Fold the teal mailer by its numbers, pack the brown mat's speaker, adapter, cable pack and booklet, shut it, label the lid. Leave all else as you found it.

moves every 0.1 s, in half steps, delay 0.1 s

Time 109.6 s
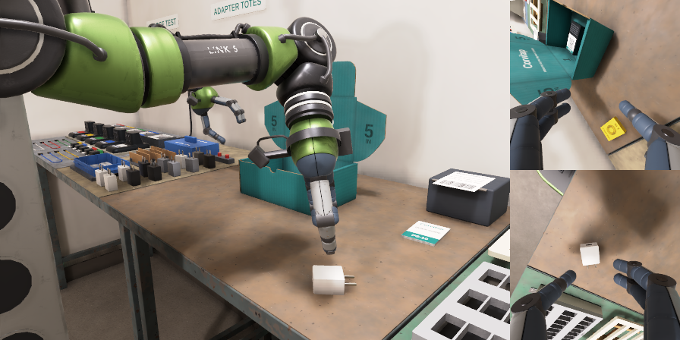C516 R525556364518598508511490599053t500464645i512534647m488534647e449495323 L484543509566571474434571526070t500544646i512457647m488457647e417505444

hold
hold
R503528497499498507500
R504556496496498516500
R507580496492498523500
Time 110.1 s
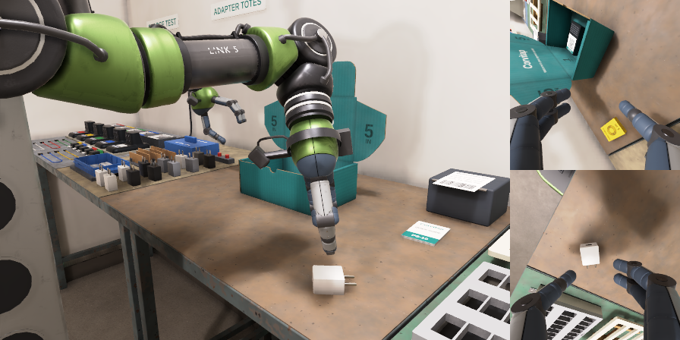C516 R525559363515599507511491599053t500464645i512534647m488534647e450495325 L484543509566571474434571526070t500544646i512457647m488457647e417505444

R506586497489498526500
R504576499489500523500 L500500500
R501558499489500517500
R501534499493500510500
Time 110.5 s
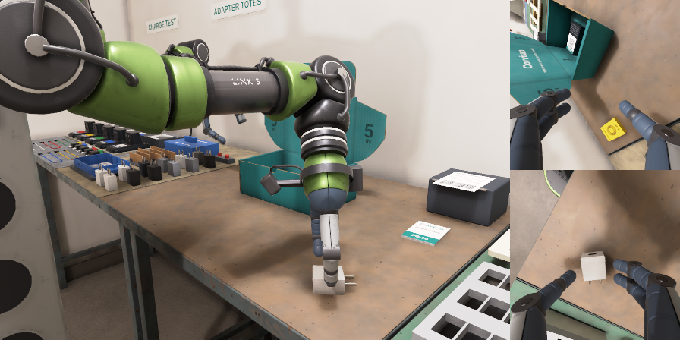C516 R526570363503600502511497599053t500464645i512534647m488534647e456499331 L484543509566571474434571526070t500544646i512457647m488457647e417505444

hold
hold
R499502499
hold
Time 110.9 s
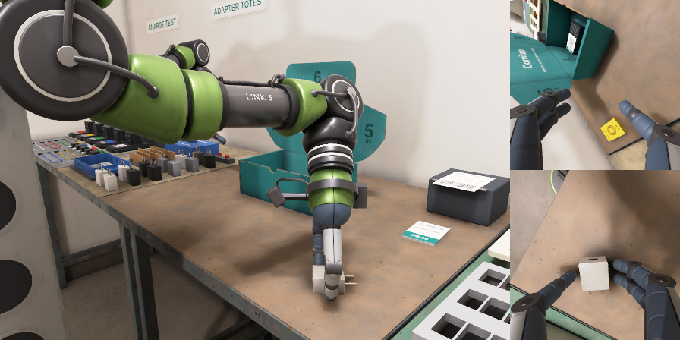C516 R526573363500600500511500599053t500464645i512534647m488534647e458500333 L484543509566571474434571526070t500544646i512457647m488457647e417505444

Rt500508500i500491500m500491500
Rt500512500i500487500m500488500 L499498499
Rt500512500i500487500m500488500
Rt500509500i500496500
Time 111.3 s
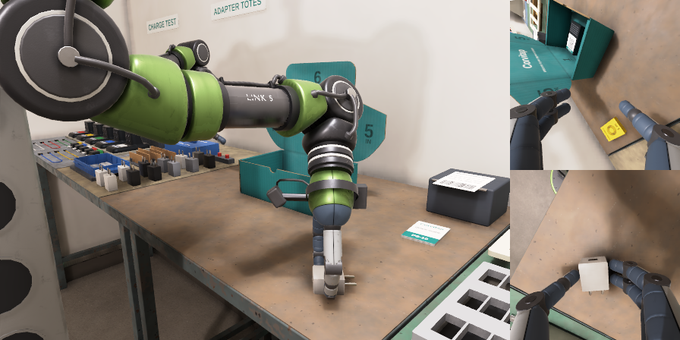C516 R526574363500600500511500599034t500474646i512525647m488525647e458500333 L484543509566571474434571526070t500544646i512457647m488457647e417505444

Rt500504499i500496499m500497499
Rt500510496i500492497m500492497
Rt500516493i500486495m500488495
Rt500515494i500487496m500488496
Rt500516495i500486496m500487496
